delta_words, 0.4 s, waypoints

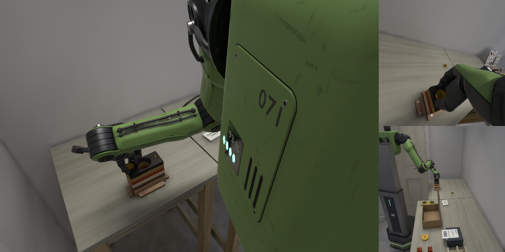R -203 562 507, 0 100 0, 21 -1 98, 28, tips 14 26 124, 24 69 125, 6 68 125, -10 43 56. Base. Camera 686, -1 62 78, 100 2 0

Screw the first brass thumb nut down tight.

R right 0 tipnear 1 ccw 23 open 8t501494500i500503500m500503500r500497509 B500500500
